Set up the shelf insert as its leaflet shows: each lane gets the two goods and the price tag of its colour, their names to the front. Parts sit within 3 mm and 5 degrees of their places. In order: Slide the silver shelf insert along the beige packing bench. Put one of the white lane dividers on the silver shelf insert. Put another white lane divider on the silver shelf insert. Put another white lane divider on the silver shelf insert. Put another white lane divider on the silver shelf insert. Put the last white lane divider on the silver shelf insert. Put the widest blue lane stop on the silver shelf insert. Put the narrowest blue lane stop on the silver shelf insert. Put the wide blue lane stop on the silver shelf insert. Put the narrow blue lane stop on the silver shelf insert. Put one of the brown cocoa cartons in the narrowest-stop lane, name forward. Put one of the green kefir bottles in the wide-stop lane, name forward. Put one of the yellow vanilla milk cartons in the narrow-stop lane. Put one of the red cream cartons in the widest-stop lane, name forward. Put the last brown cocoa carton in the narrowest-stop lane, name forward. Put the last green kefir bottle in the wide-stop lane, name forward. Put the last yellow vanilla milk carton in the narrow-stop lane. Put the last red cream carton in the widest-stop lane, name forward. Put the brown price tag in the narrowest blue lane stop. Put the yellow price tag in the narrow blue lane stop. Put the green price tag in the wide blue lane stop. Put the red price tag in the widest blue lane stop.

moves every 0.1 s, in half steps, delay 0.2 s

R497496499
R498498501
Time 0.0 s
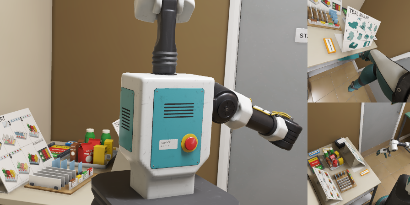C508 R532599648500600500457500590096t515488623i521606624m504606625r487607622l472604602e610570590

R507500503497504499500
R520504506492512498500
R538506511488520496500
R556506517483528496500
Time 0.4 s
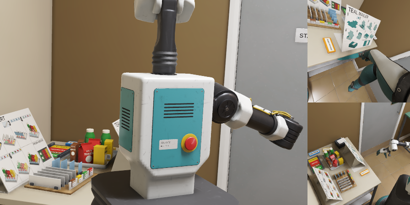C508 R534599648500600497461503592096t515488623i521606624m504606625r487607622l472604602e611568590

R572506520481536496500
R586502523480544494500
R597494526479552492500
R607482527480558494500
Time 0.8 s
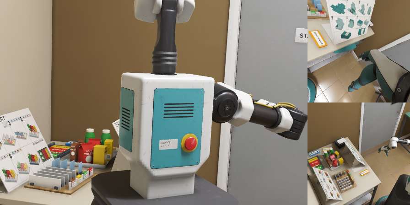C508 R550601652501599484486516598096t515488623i521606624m504606625r487607622l472604602e615558588

R616470530481564493500
R619456531486570493500
R618442529490574492500
R617424527496574490500
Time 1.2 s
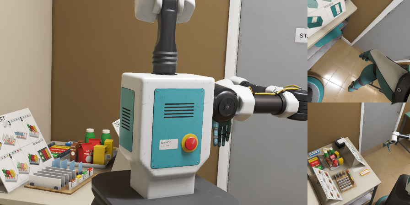C508 R570597658496596472524528593096t515488623i521606624m504606625r487607622l472604602e618546587

R607410527502574492500e480368498
R595396527506572491500
R583384530511574491500
R569364530518568491500
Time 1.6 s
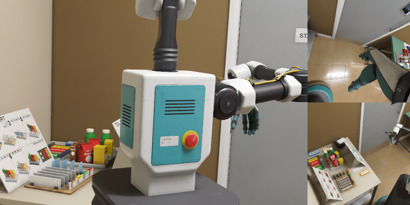C508 R597580664485596476574527562096t515488623i521606624m504606625r487607622l472604602e616522586

R553378523519560493500
R539384520520552494500
R528390518521546496500
R517398515521538496500
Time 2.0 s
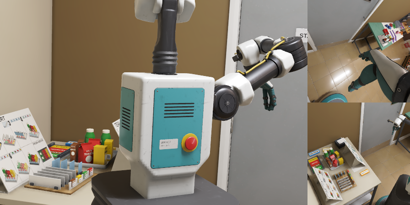C508 R608557671483598495594518529096t515488623i521606624m504606625r487607622l472604602e609506587

R508412512519532497500
R501428509515524498500
R499448506511516498500
R497466502509510499500
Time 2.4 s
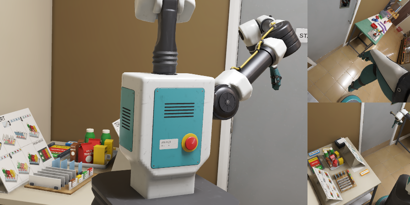C508 R612537675486598513599514505096t515488623i521606624m504606625r487607622l472604602e601495587

R497484499
hold
hold
hold
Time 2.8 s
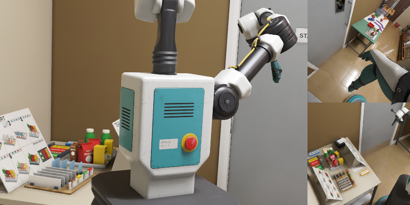C508 R612531676487597519599513499096t515488623i521606624m504606625r487607622l472604602e598492587

hold
hold
R496496498
R495494496
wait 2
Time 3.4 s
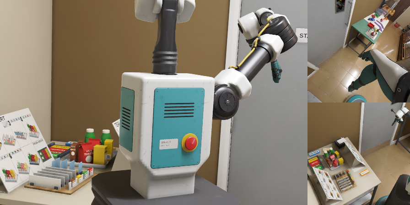C508 R611531676487597519599513500096t515488623i521606624m504606625r487607622l472604602e598492587

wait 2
Ri501500500r500492501l500499501
Ri502500500m501500500r500462496l502480507
Ri502500500m502500500r502438471l505448498
Rm502500500r502448450l507438471
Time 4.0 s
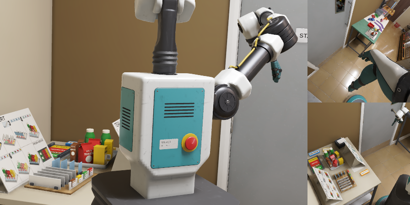C508 R611531676487597519599513500096t515488623i522605624m504606625r487601622l472603603e598491587

Rr503475452l505460452
hold
Rl500501483
Rl501500498
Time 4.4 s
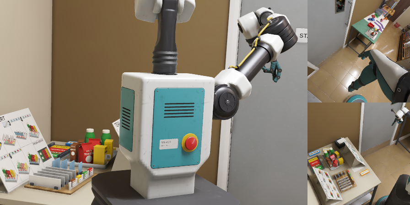C508 R611531676487597519599513500096t515488623i523606624m506606625r490540571l479537569e598491587

R496500498r500501499l501500498
R496510498e499518506
R497526499e499534506
R497542499e500548507
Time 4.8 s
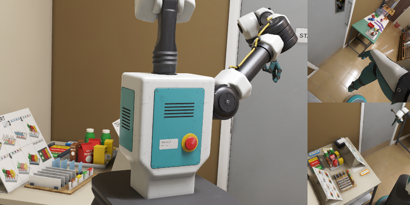C508 R611531676487597519599513500096t515488623i523606624m506606625r490540567l479538561e598492587

R497548499e503552505
R498550497e505554504
R498546497e503552505
R498538497500500500500e502548506
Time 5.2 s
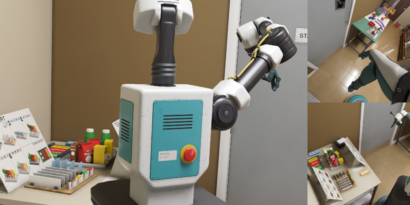C508 R611541676487597519599513500096t515488623i523606624m506606625r490540566l479539560e598500587

R496538498e500548507
R497540499e502550506
R499538498e502550506
R498540497e503550505
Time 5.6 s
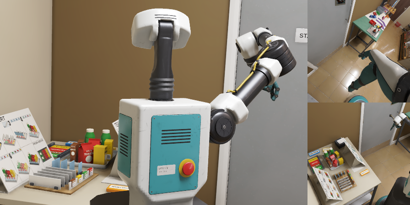C508 R611551676487597518599513499096t515488623i523606624m506606625r490540566l479539560e599510588

R498538497e503548505
R498536497e503548505
R500528496e500546504
R500516496e499538503
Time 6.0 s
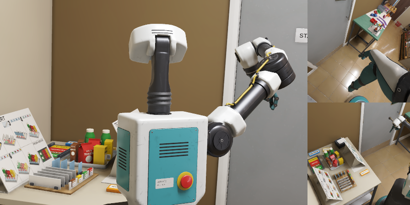C508 R611560676487597518599513499096t515488623i523606624m506606625r490540566l479539560e599520588

R500502496
hold
hold
R498500497
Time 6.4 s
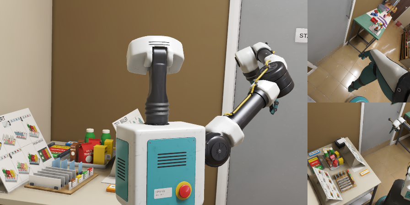C508 R611563676487597518599513500096t515488623i523606624m506606625r490540566l479539560e599527588

hold
hold
B500499501
B499497503
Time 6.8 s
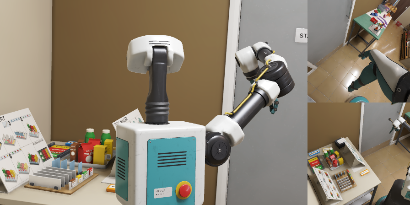C508 R611563676487597519599513500096t515488623i523606624m506606625r490540566l479539560e599527588

B499495506
B498493508
B498491510
B498489512
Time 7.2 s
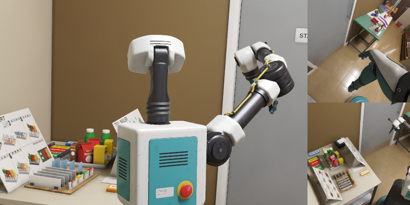C508 R611563677487597518599513501096t515488623i523606624m506606625r490540566l479539560e600527589

B497487513
B496485515
B496484518
B496482520
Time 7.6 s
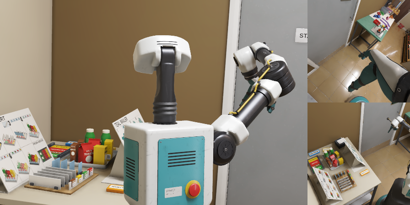C508 R610564682486597518599513504096t515488623i523606624m506606625r490540566l479539560e602527593

B496480522
B496478524
B495477525
B495475527
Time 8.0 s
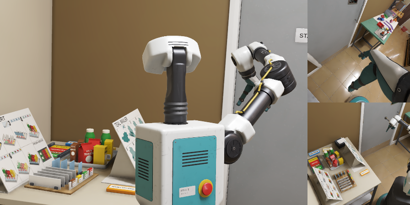C508 R608563690485597517599513511096t515488623i523606624m506606625r490540566l479539560e606527601

B495473529
B494472530
B493470532
B494469534
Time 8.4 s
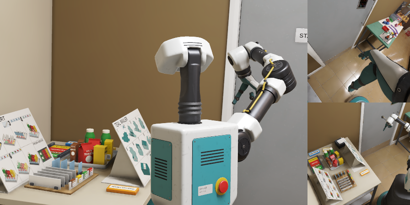C508 R605563701484597516597513519096t515488623i523606624m506606625r490540566l479539560e609527611

B494468535
B493466537
B493464539
B493463540
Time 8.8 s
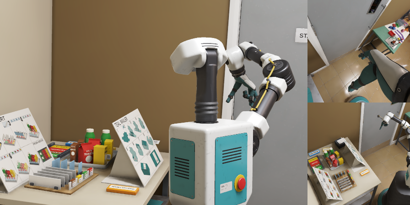C508 R599564714482597514595513529096t515488623i523606624m506606625r490540566l479539560e613527625

B492462541
B492461542
B492460543
B492459544
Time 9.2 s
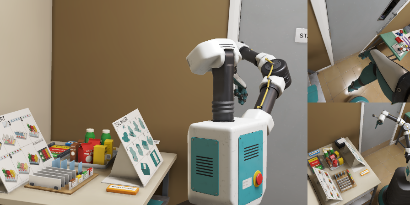C508 R591564728481597512591513540096t515488623i523606624m506606625r490540566l479539560e616527641

B492458546
B492457546
B491456547
B491456548
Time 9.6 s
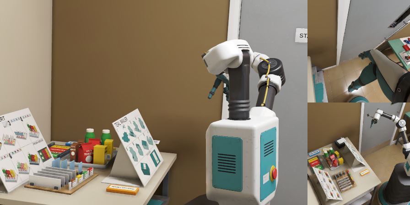C508 R580564743479597509584513552096t515488623i523606624m506606625r490540566l479539560e617527660

B492455549
B492454550
B491453550
B491454550
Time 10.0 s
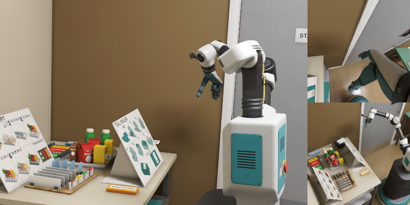C508 R564563758478597505574513566096t515488623i523606624m506606625r490540566l479539560e613527685

B491453551
B491453551
B491452551
B491452552
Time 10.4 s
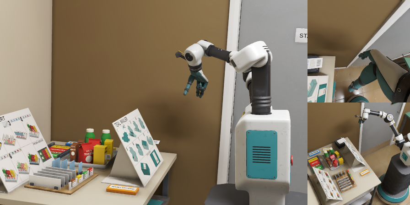C508 R550563769478597502565513575096t515488623i523606624m506606625r490540566l479539560e609527700

B491452552
B491452552
B491453551
B491453551
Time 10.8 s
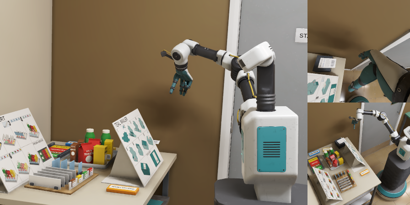C508 R531564779478597499552513584096t515488623i523606624m506606625r490540566l479539560e601527720

B492453551
B492453550
B491454550
B491454549
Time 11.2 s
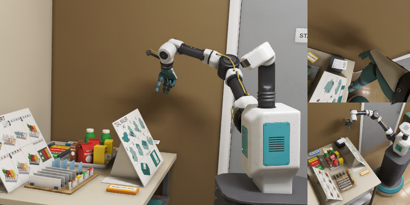C508 R511563785478597495539513591096t515488623i523606624m506606625r490540566l479539560e589527738

B491455548
B492456548
B492457547
B492457546
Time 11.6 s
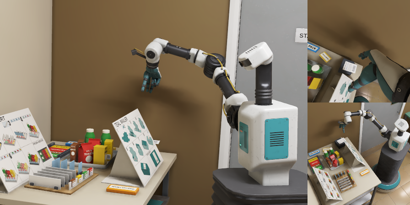C508 R492564789479597492525513596096t515488623i523606624m506606625r490540566l479539560e575527754

B492458546
B492459545
B492460543
B492461541
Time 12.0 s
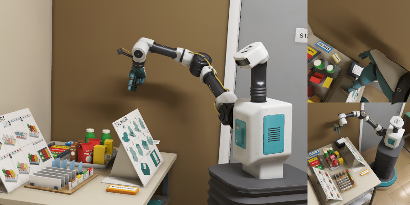C508 R473564789480597489511513599096t515488623i523606624m506606625r490540566l479539560e560527766

B492463541
B493464540
B493465538
B493466536
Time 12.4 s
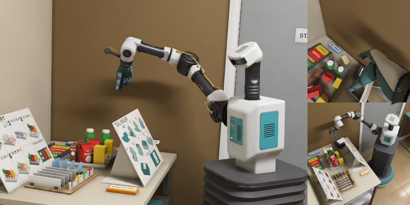C508 R456564787482597487499513599096t515488623i523606624m506606625r490540566l479539560e546527776

B493467535
B494469534
B494471532
B495473530
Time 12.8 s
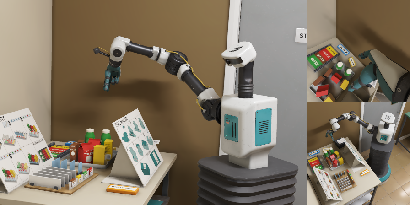C508 R442564784483597485488513598096t515488623i523606624m506606625r490540566l479539560e532527783

B495474528
B495475526
B495477525
B495479523
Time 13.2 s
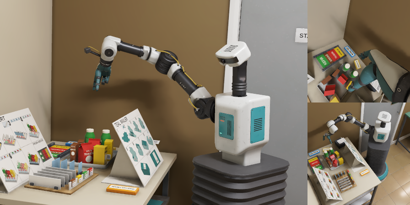C508 R430564780485597484479513597096t515488623i523606624m506606625r490540566l479539560e520527787

B496481521
B496482519
B496484517
B497486515
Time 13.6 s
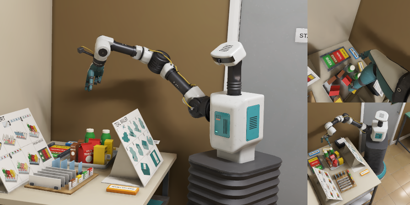C508 R422564776486597482472513595096t515488623i523606624m506606625r490540566l479539560e510527789

B498488513
B498490511
B498492509
B498494507
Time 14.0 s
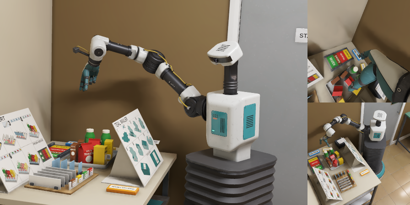C508 R416564774487597482468513594096t515488623i523606624m506606625r490540566l479539560e504527791

B499496505
hold
hold
R503496498
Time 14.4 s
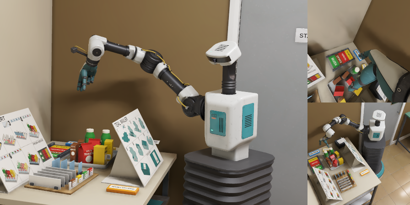C508 R414564772487597482466513593096t515488623i523606624m506606625r490540566l479539560e501527791

hold
hold
R495524503501500497500t500503501i500496501m500496500
R487554506500498493500t500505501i500492501m500495500
